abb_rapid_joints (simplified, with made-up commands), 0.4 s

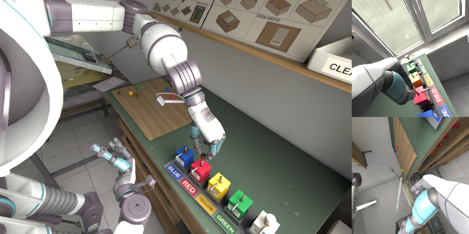R joints -6 44 -32 128 120 -39 37, 224 24 907, -29 82 50, 51 57 -64, 119, tips 21 -14 152, 30 130 154, 6 130 154. L joints 103 22 -102 120 57 -46 31, 471 -202 933, 1 -2 -100, -21 98 -3, 2, tips 21 -42 153, 24 -72 155, 9 -56 79. Torso joints 493. Base. Camera 171 -463 1395, 45 63 -63, 83 -56 3
T_ROB_R: MoveAbsJ [-6.1,44.4,-32.3,128.0,120.4,-39.1,37.0], v10, fine, tool0;
T_ROB_R: g_MoveTo 119.0;
T_ROB_R: Set_thumb [21.3,-13.6,151.9];
T_ROB_R: Set_index [29.9,129.6,153.6];
T_ROB_R: Set_middle [5.8,130.3,154.5];
T_ROB_L: MoveAbsJ [103.4,21.6,-102.0,119.7,57.1,-46.1,30.9], v10, fine, tool0;
T_ROB_L: g_MoveTo 1.7;
T_ROB_L: Set_thumb [21.5,-41.8,152.9];
T_ROB_L: Set_index [24.1,-72.1,154.9];
T_ROB_L: Set_middle [9.0,-55.7,79.1];
Set_torso [493.4];
Set_base [0.0,0.0,0.0];

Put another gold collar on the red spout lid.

T_ROB_R: Set_thumb [21.2,-13.5,151.9];
T_ROB_R: Set_index [30.0,129.5,153.6];
T_ROB_R: Set_middle [5.7,130.2,154.5];
T_ROB_L: MoveAbsJ [102.5,21.8,-102.1,119.6,56.1,-45.5,30.9], v20, fine, tool0;
T_ROB_L: g_MoveTo 0.0;
T_ROB_L: Set_thumb [22.9,-49.9,150.9];
T_ROB_L: Set_index [25.1,-64.3,152.5];
T_ROB_L: Set_middle [9.0,-55.8,79.2];
Set_base [0.1,-0.1,0.0];
